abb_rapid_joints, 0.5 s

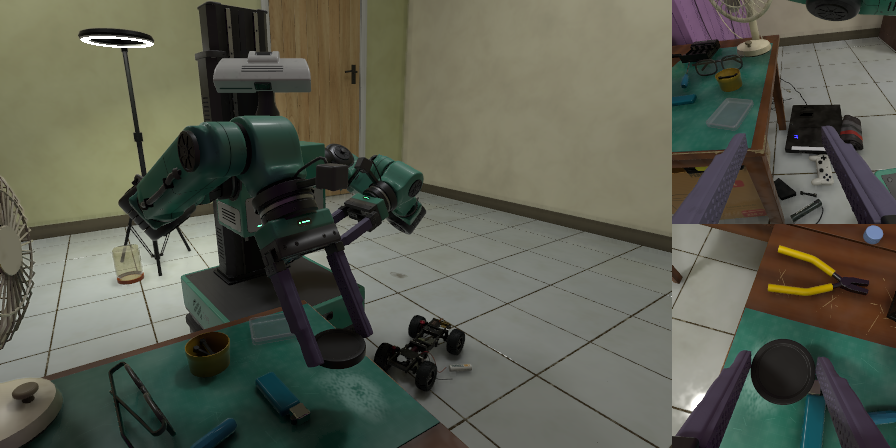R joints 87 39 -53 52 -117 82 2, 664 -268 85, 54 4 -84, 7 -100 0, 61. L joints 47 32 -40 124 93 -64 157, 401 -98 82, -5 -92 -39, -100 6 -2, 70. Torso joints 160. Camera 932 -483 318, -75 59 -29, 62 78 -1
T_ROB_R: MoveAbsJ [86.7,38.6,-52.6,51.7,-117.2,82.2,2.3], vmax, fine, tool0;
T_ROB_R: g_MoveTo 60.9;
T_ROB_L: MoveAbsJ [46.8,31.8,-39.6,124.1,93.0,-64.1,157.0], vmax, fine, tool0;
T_ROB_L: g_MoveTo 70.0;
Set_torso [160.1];

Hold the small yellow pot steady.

T_ROB_R: MoveAbsJ [79.3,64.0,-47.6,81.6,-106.5,89.4,8.7], vmax, fine, tool0;
T_ROB_R: g_MoveTo 58.1;
T_ROB_L: MoveAbsJ [57.3,10.4,-52.7,101.8,75.7,-57.2,163.8], vmax, fine, tool0;
